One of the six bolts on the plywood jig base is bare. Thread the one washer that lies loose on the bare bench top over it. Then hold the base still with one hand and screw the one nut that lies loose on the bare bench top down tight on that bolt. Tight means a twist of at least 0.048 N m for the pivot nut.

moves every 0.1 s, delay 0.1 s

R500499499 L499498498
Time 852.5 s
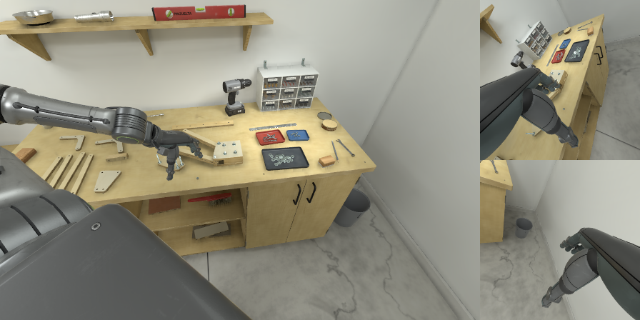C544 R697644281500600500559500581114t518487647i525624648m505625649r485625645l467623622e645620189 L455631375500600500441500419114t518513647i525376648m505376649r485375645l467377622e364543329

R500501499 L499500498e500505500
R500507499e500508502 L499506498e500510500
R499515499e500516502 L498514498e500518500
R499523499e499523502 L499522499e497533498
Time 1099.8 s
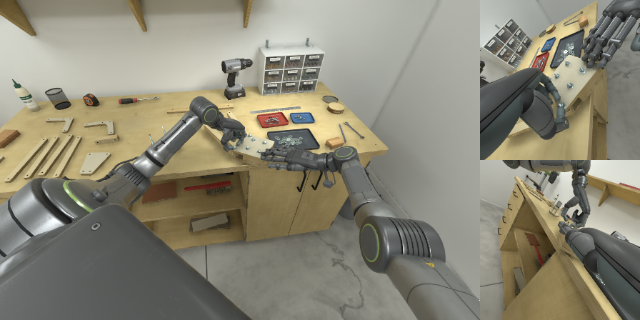C544 R547660388467592520420462547027t566623589i530664623m505673630r480666623l453645604e578600289 L497647415500600500433500426008t521462628i521425630m508448588r488452578l474453570e419623345

L499498497500446501500
Rm501489508 L499498497500445501500l501501501
Rm501491508 L500499497500444501500
Rm500492507 L501500496500447501500
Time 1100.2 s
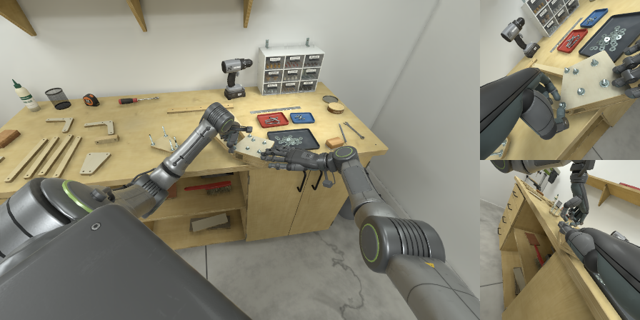C544 R547660388467592520420462547027t566623589i530664623m505672630r480666623l453645604e578599289 L496647415501600500491500400008t521462628i521425630m508448588r488452578l475454571e432631341

Rm500493507 L501501496500455501500
Rm500491508 L501500496500467502500
Rm500489509 L501500497500481502500
Rm499491507
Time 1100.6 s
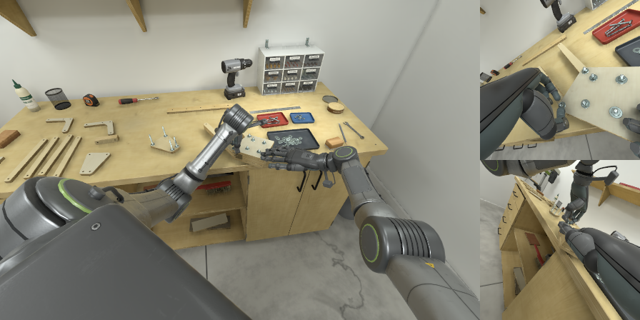C544 R547660388467592520420462547028t566623589i530664623m505673630r480666623l453645604e577600289 L496647414501600501540500408008t521462628i521425630m508448588r488453578l475454571e449636339

hold
hold
Rm500492506
Rm501492506 Li500502500
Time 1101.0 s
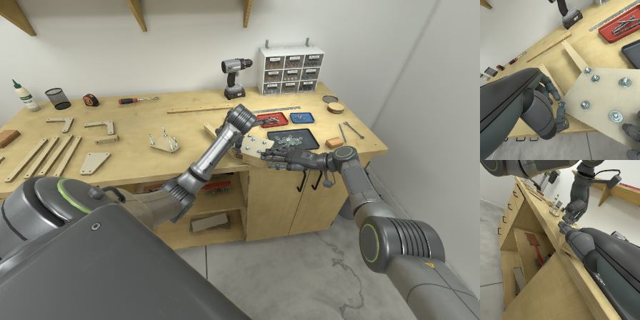C544 R547660388467592520420462546027t566623589i530664623m504673631r480666623l453645604e577600289 L496647414500600500544500410008t521462628i521425630m508448588r488453578l475454571e452636339

L500499499t499496500i500505500
Rm501490508 L500499500
Rm501489509 L500499501500501500500t500496500i501505500
Rm502489509 L500499500500503500500i501505500
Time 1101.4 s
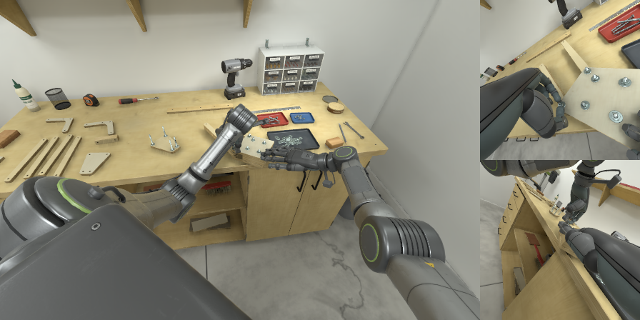C544 R547660388467592520420462546027t566623589i530664623m505673630r480666623l453645604e577599289 L496647414500600500544500410002t520459628i521430630m508448588r488453578l475454571e452636339

L500499500500508500500t500498500i500505500
L500499499500514500500t500502500i500502500
Rm501489508 L500499500500522500500t500499499i500502498l500500499
L500499500500529500500t501497498i501503497m500500497r500499497l500499498
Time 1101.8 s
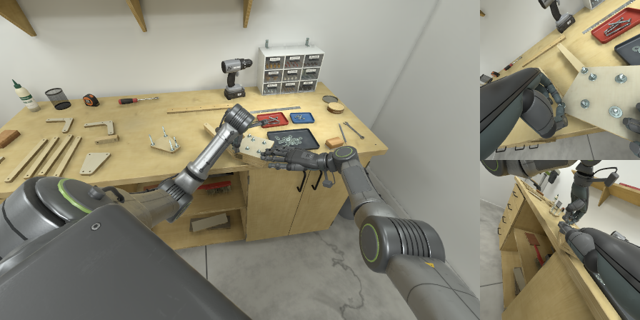C544 R547660388467592520420462547027t566623589i530664623m505673631r480666623l453645604e577599289 L496647415500600500533500406001t520459628i522433631m508448588r488453578l475454571e450636339

Rm500489508 L500499500500533500500m500500496r500500496l501500497
L500499500500535500500t500496499i500504499m500500496l501500497
Rm500489508 L500499500500535499500m500500496r500500497l501500497
Rm500489508 L500499500500536499500t500495498i501505498m500500496r500500497l500500497
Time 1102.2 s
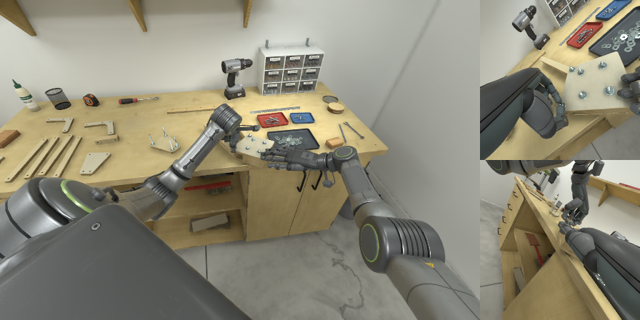C544 R547660388467592520420462547027t566623589i530664623m505672631r480666623l453645604e577600289 L497647415499600500495500400000t521458628i522434629m508448584r488453575l475454568e439634340

L501500500500536499500t500494498i501506498m500500496r500500497l500499497
Rm501490508 L501500499500536499500t500493497i501506497m500500496r500499497l501499497
Rm501491507 L501500499500535499500m500500496r500499497l501499497
L501500499500535499500
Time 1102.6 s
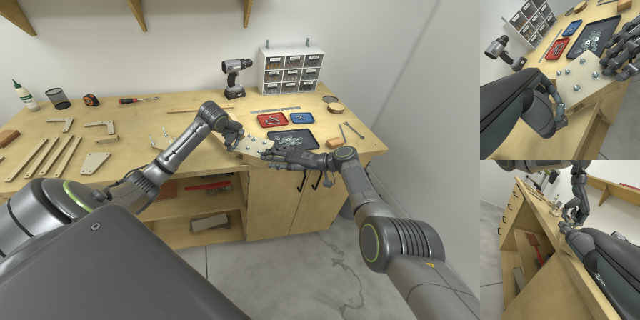C544 R547660388467592520420462546027t566623589i530664623m504672631r480666623l453645604e578600289 L497647415499600500454500411000t521458628i522434630m508448578r489452571l475452564e426628342

Rm502492507 L501500500499535499500m500499498r499499497l500499498
L501500500499536499500
L501500500500536499500
Rm502490508 L501500499500536499500m500499499r500498499l499499499
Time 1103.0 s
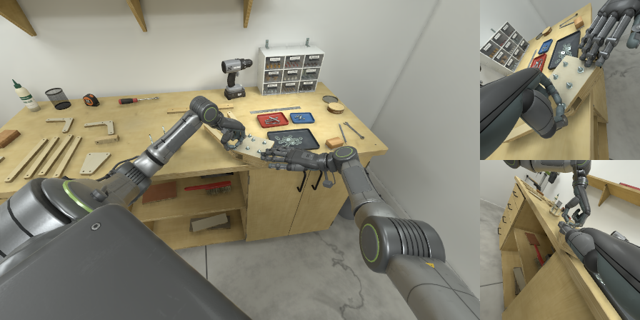C544 R547660388467592520420462547027t566623589i530664623m505673630r480666623l453645604e578600289 L497647415500600500421499439000t521458628i522434630m508447576r488451568l475451562e420622345

Rm502489509 L502500499500535500500
L502500499500535500500
Rm501489508 L502500499500535500500
Rm500490508 L502500499500536500500
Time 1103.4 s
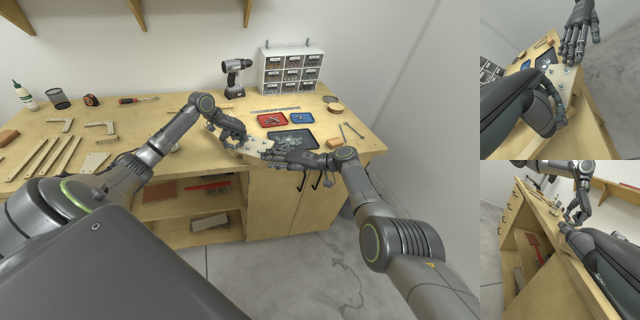C544 R547660388467592520420462547027t566623589i530664623m506673631r480666623l453645604e578599289 L498647415500600500403500477000t521458628i522434630m508446575r488450567l473450561e421618350

L502500499500536500500
Rm500489508 L502500498499536500500
Rm500490508 L502500498499535500500
L502500498499535500500
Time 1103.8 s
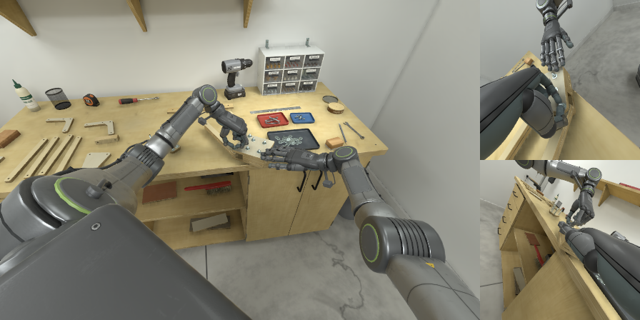C544 R547660388467592520420462547027t566623589i530664623m505672631r480666623l453645604e578600289 L498647415500600500402500520000t521458628i522434630m508446575r488450567l473450561e429614355

Rm500489508 L502500498500536500500
Rm500489508 L502500497500535500500
L502499497500531501500
L501499497499525501500
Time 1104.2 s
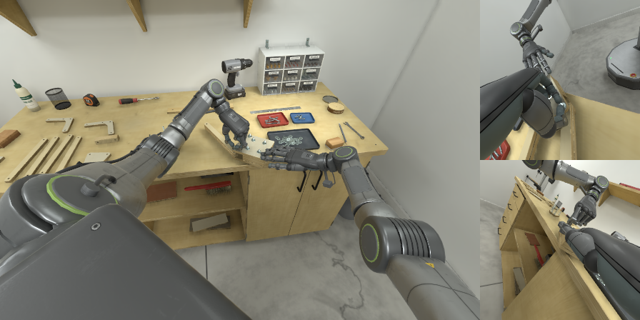C544 R547660388467592520420462546027t566623589i530664623m505672631r480666623l453645604e578600289 L499647415501600500418501558000t521458628i522434630m508446575r488450567l473450561e440609361

L501499498499516501500
L501499498
L501499498500503501500
hold
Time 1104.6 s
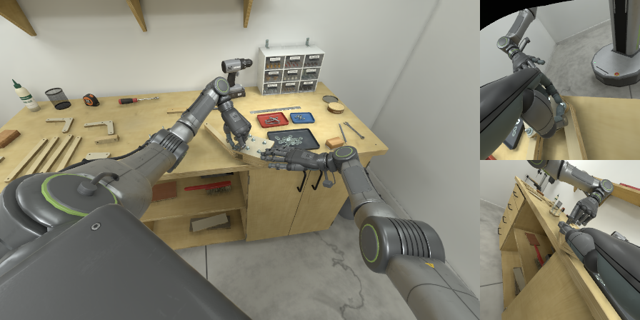C544 R547660388467592520420462546027t566623589i530664623m505672631r480666623l453645604e578600288 L498647415501600500431501572000t521458628i522434630m508446575r488450567l473450561e448606364

hold
Rm501489508
Lt500496498i501503498
L501499499500499500500t500499500i500501500
Rm501490508 L501499499500497500500t500501500i500499500
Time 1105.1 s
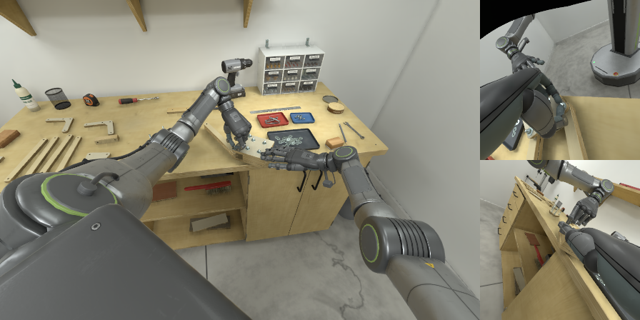C544 R547660388467592520420462546027t566623589i530664623m505672631r480666623l453645604e578600288 L499647415500600500431500572000t521458628i522434630m508446575r488450567l473450561e448606364

Rm501491507 L501499499500494500500
L500499499500489500500t500502500i500498500
Rm500491507 L499498499501481500500t500502500i500498500
Rm499492507 L499498499501471500500t500505500i499495500
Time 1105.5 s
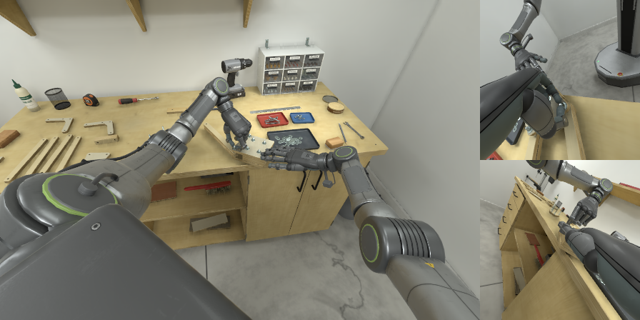C544 R547660388467592520420462546027t566623589i530664623m506673630r480666623l453645604e577600288 L499647415500600500422500563003t521460628i522432630m508446575r488450567l473450561e444608362

L498498499500461500500i499493500m500501506r500501502l501502503
Rm499492507 L499498499500454499500t500502500m500501507r500502508l501501503
Rm499490508 L498498499500451499500m500500507r500501506l501502506
Rm499489509 L499499499500452499500m499500507r500501503
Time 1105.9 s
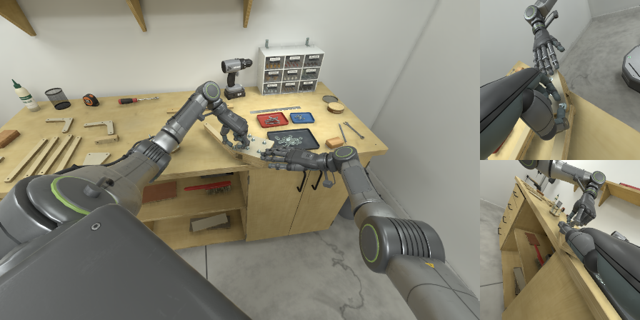C544 R547660388467592520420462546028t566623589i530664623m505673630r480666623l453645604e577600288 L498647415499600500403499525009t521463628i521426630m508447581r488451572l474452564e434612358

L499499499501453499500m499501506r500500502
Rm500489508 L499499499501454499500r500500502l500500502
Rm501490508 L499499499501454499500r500500502l500500502
Rm502490508 L498498499501455499500m500500501r500500502
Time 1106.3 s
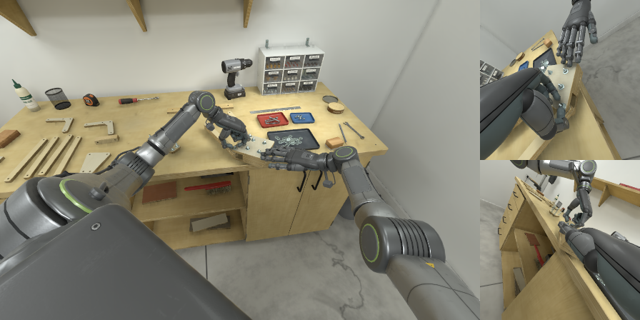C544 R547660388467592520420462546027t566623589i530664623m504672631r480666623l453645604e578600289 L498647415499600499405499469009t521463628i521425630m507448587r488451575l474453568e422617350

Rm502489508 L499498498501455499500r500500502l501500502
Rm502490508 L499499498501453500500r500500502
Rm502489508 L499499498501451500500r500500502
L499499498500448500500r500501502
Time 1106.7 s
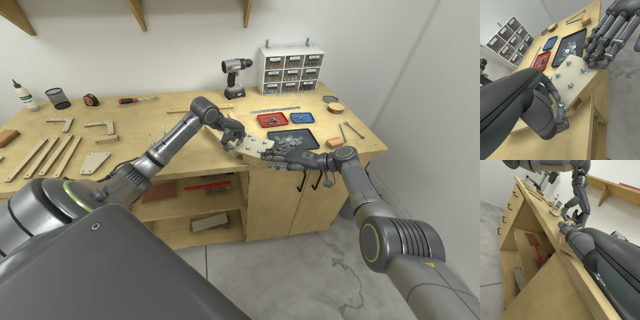C544 R547660388467592520420462546027t566623589i530664623m505672631r480666623l453645604e578600289 L497647415500600500441500419009t521463628i521425630m507448588r488452578l475453570e422625343

L499499497500446500500
L500499497500444501500l500501501
Rm501489508 L500500496500444501500
Rm500489508 L501499496500449501500
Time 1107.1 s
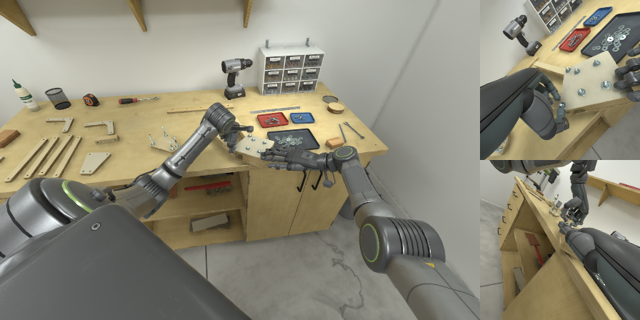C544 R547660388467592520420462547027t566623589i530664623m505672631r480666623l453645604e578600289 L497647415501600500495500400009t521463628i521425630m507448588r488452579l475454571e433632341

L501500496500457502500
Rm500490508 L501500497500470502500
Rm500490508 L501500497
Rm499491508
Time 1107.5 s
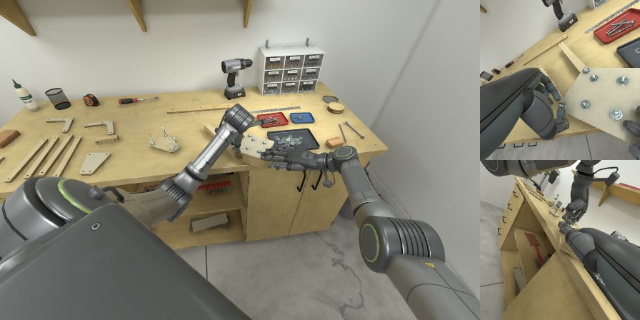C544 R547660388467592520420462546027t566623589i530664623m505672631r480666623l453645604e577600289 L496647414501600501541500409009t521463628i521425630m507448588r488452579l475454571e450636339

hold
Rm499489508
Rm500490508
Rm501490508 Lt499499500i500503500
Rm501489508 Lt499496500i500505500
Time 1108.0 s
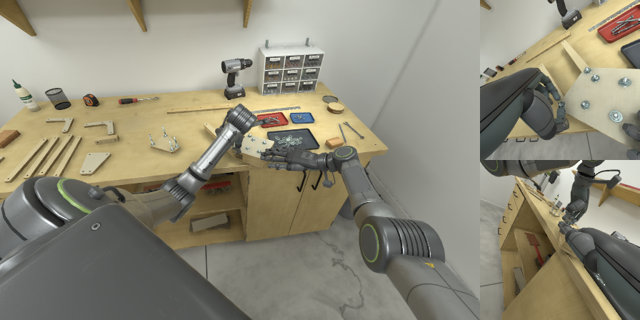C544 R547660388467592520420462546027t566623589i530664623m504673631r480666623l453645604e577600289 L496647414500600500543500410009t521463628i521425630m507448588r488452579l475454571e452636339

Rm502489508 L500499500t500496500i501505500
Li501506499
Lt500498500i500506499
Lt500498500i500505500
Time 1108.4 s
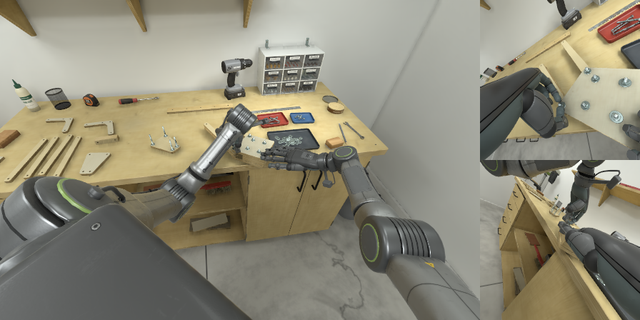C544 R547660388467592520420462546027t566623589i530664623m505672631r480666623l453645604e577599289 L496647414500600500543500410001t521459628i522432630m507448588r488452579l475454571e452636339

Lt500497500i501505500
Rm501489508 Lt500496500i500499500
Rm500489508 Lt500499499i500502498r500500499
Lt501497498i501504497m500500498r500499497l500499498
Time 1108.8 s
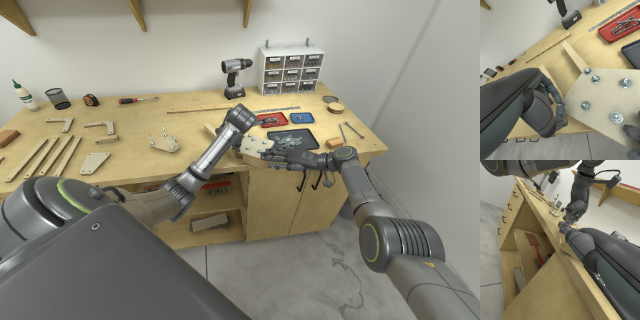C544 R547660388467592520420462547027t566623589i530664623m505672631r480666623l453645604e577599289 L496647414500600500543500410000t520457629i522433630m507448588r488452579l475454571e452636340

Rm500490508 Li501505498m500500496r500500496l501500497
Rm500491507 Lt501496498r500500496l501499497
Rm500492507 L500499499500503500500m500500496r500500496l501499497
L501499499500509500500t501495498i501505498m500500496l501499497
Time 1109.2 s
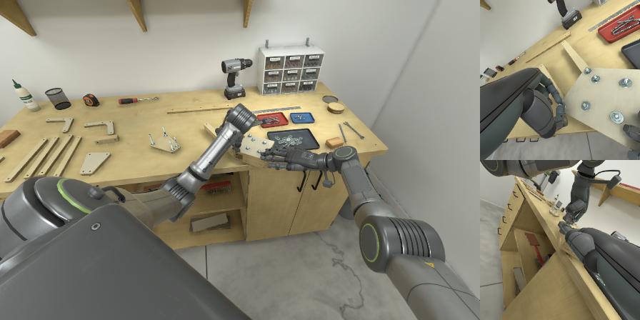C544 R547660388467592520420462546027t566623589i530664623m505672631r480666623l453645604e577599289 L496647414500600500543500410000t521458628i522434630m507448584r488452575l475453568e452636340

Rm501492507 L501499499500516500500t501494497i501506497m500500496r500500497l500500497
Rm501490508 L500499499500524500500m500500496r500499497l500500497
Rm501489509 L500499500500530500500
L500499500500533500500m500500497r500499497l500499497
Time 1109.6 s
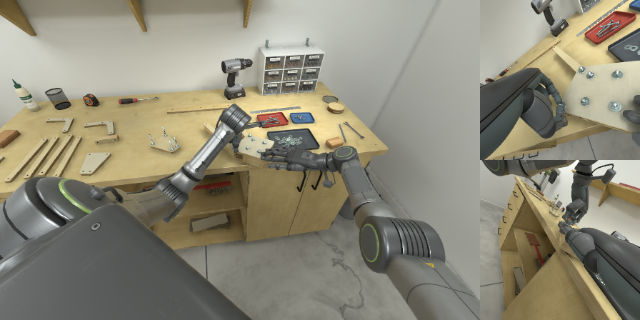C544 R547660388467592520420462546027t566623589i530664623m505673630r480666623l453645604e577600289 L496647415500600500523500403000t520458628i523434630m507448579r489452571l475453564e447635339

L501499500500535500500t501493497m500499497r499499497
Rm501490508 L501499500500535499500
L501499500500536499500m500499498r499499498l500499499
L501499499500536499500
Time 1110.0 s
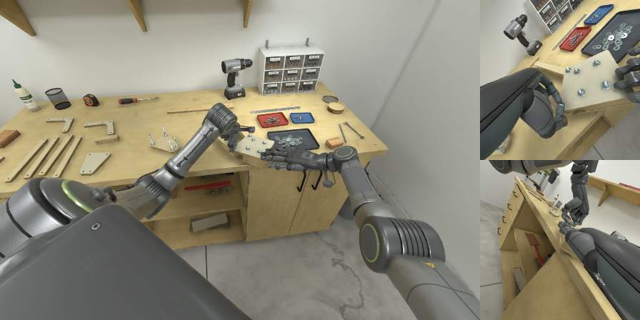C544 R547660388467592520420462547027t566623589i530664623m505672631r480666623l453645604e578600289 L497647415499600500477500403000t520458628i523434630m507447575r488451568l474451561e431631341

Rm501491507 L501499499500535499500
L501499499500535499500r500498499l500499499
L501500500500535499500
Rm500491507 L501500500500535500500
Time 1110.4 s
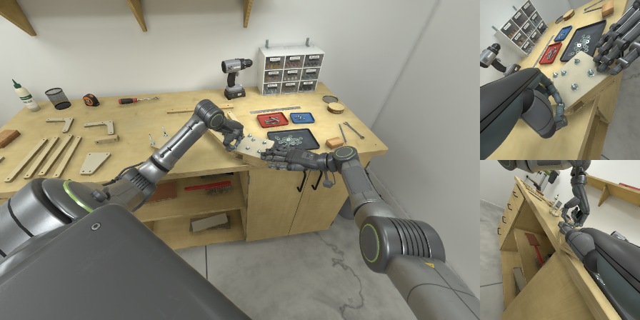C544 R547660388467592520420462546027t566623589i530664623m505673631r480666623l453645604e578600289 L497647415500600500443500418000t520458628i523434630m507447575r488449566l474450561e423626343

L501499500500535500500
L502500499500535500500
L502500499500535499500
L502499499500536499500
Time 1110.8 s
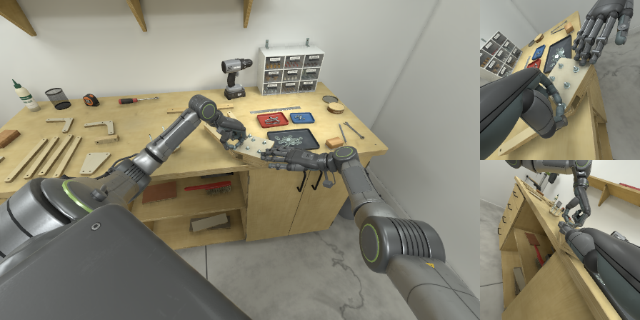C544 R547660388467592520420462546027t566623589i530664623m505673631r480666623l453645604e578600289 L498647415499600500414499449000t520458628i523434630m507447575r488449566l474450560e419621346

L501499499500536499500
L502499499500535500500
Rm501490507 L502499499500535500500
L502499499500535500500
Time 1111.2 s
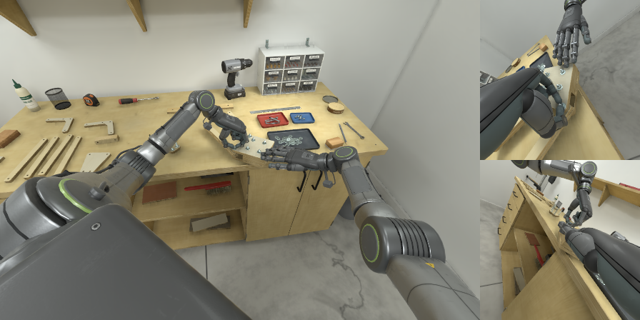C544 R547660388467592520420462546027t566623589i530664623m505673631r480666623l453645604e578600289 L498647415500600500401500490000t520458628i523434630m507447575r488449566l474450560e423616351

Rm501489508 L502499498500536500500
Rm501490508 L502500498500536500500
Rm501491508 L502500498500536500500
Rm501491507 L501499498500535501500
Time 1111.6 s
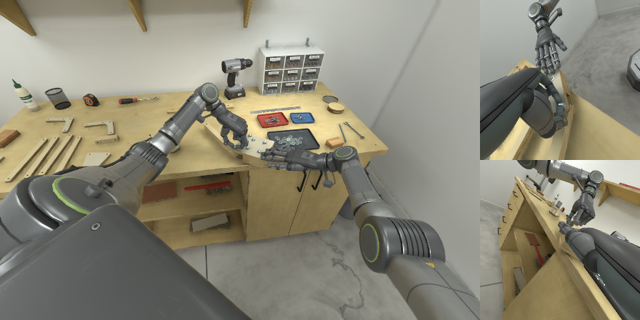C544 R547660388467592520420462546027t566623589i530664623m505672631r480666623l453645604e578600289 L498647415501600500405501532000t521458628i523434629m507447575r488449566l474450560e432613357

Rm501490508 L501499497500534501500
Rm501489509 L501499497500530501500
Rm500489509 L501499497500523501500t502493496i501505498
L501499498500514501500
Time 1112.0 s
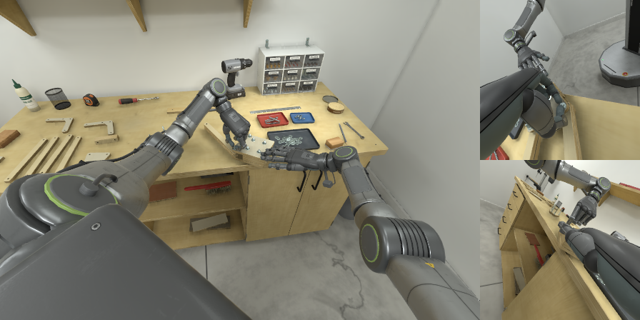C544 R547660388467592520420462546027t566623589i530664623m506673631r480666623l453645604e577600288 L498647415501600500425501566000t521458628i523435629m507447575r488449566l474450560e443608362

Rm499490508 L501499498
hold
Rm498490508
hold
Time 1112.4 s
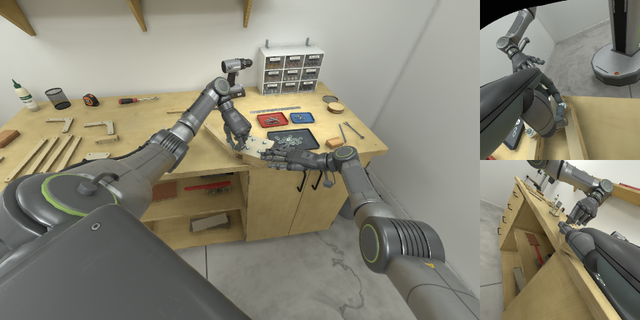C544 R547660388467592520420462546027t566623589i530664623m505672631r480666623l453645604e577600288 L499647415501600500431500572000t521458628i523435630m507447575r488449566l474450560e448606363

hold
Rm499490507 Lt501496498i500502499
Rm500491507 L500499498500499500500t500501500i500500501
L500499499500497500500i500499500
Rm501489508 L500499499500494500500t500501500
L500498499500487500500t500501500i500498500
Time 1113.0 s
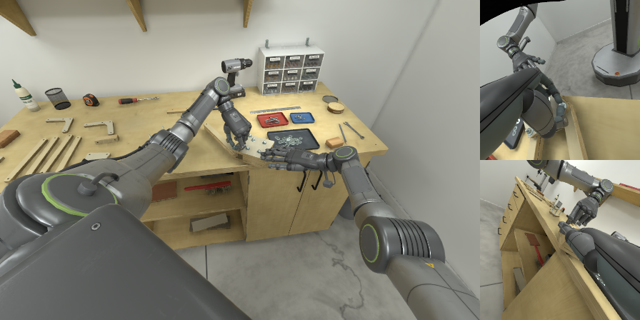C544 R547660388467592520420462546027t566623589i530664623m504673631r480666623l453645604e577600288 L499647415500600500429500570001t521459628i523434630m507447575r488449566l474450560e447607363

Rm502489509 L499498499500479500500t500503500i499494500m500501504r500501502l500501502
Rm501489508 L499498499500469500500t500505500i499492500m500501507r500503507l501503504
L499498500500459500500t500504500i499494500m500500507r500502505l501502504
L499498500500453500500t500501500i499497500m500500507r500503505l501502506
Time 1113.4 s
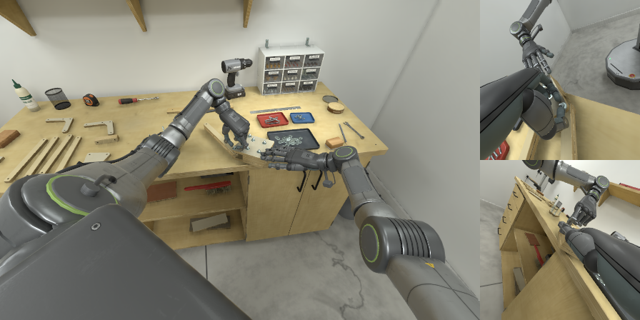C544 R547660388467592520420462546027t566623589i530664623m505672631r480666623l453645604e577600288 L498647415500600500413500549007t521463628i522427630m507448580r488451571l474452563e441609361

Rm500490508 L498498500501452499500m500500506r500502504
Rm500491507 L498499499501452499500m500501505r500502504l500500504
Rm500492507 L499499498501453499500m500500503l501500502
Rm500492507 L499499498501454499500r500500502l501500502
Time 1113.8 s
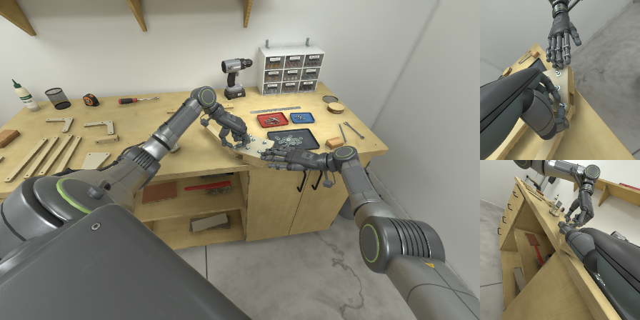C544 R547660388467592520420462546027t566623589i530664623m505672631r480666623l453645604e578600288 L498647415499600500400499493008t521463628i521426630m507448587r488453576l474453569e426615354

Rm500492507 L499498499501455499500r500499502
Rm500490508 L499498499501455499500l500500501
Rm500489508 L499499498501455499500r500499501l500500501
Rm501489508 L499499498501453499500
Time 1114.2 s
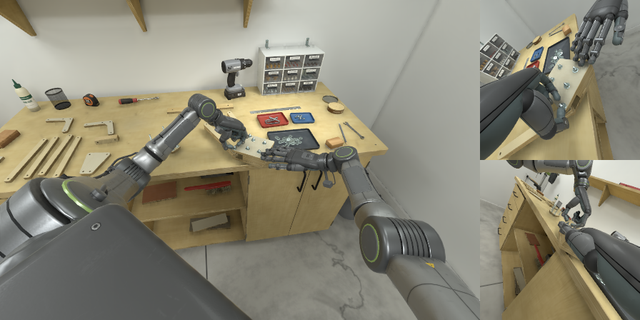C544 R547660388467592520420462546027t566623589i530664623m505673630r480666623l453645604e578600289 L497647415500600500418499442008t521463628i521426630m507448588r488453578l475453570e419620347

Rm501489508 L499499498501451500500
L499499498500448500500
L499499497500445501500
Rm502490508 L500499497500444501500
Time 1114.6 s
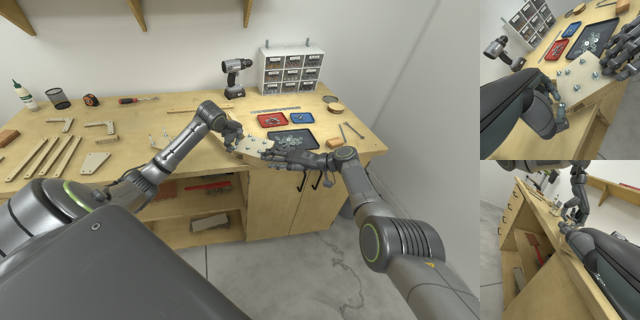C544 R547660388467592520420462546027t566623589i530664623m505672631r480666623l453645604e578599289 L497647415501600500465500406008t521463628i521426630m507448588r488452578l475453571e425628342

L500500496500444501500
Rm502491508 L501500496500450501500
L501500496500459502500
Rm501489508 L501500496500473502500
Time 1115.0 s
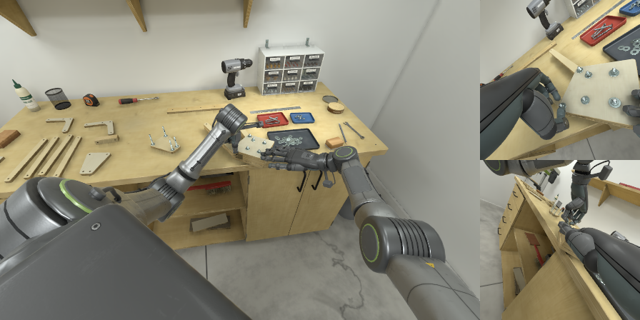C544 R547660388467592520420462547027t566623589i530664623m506673631r480666623l453645604e577600289 L496647415502600500527500404008t521463628i521426630m507448588r488452578l475453571e443635340

Rm500490508
Rm499490508
Rm498489508 L500499499
hold
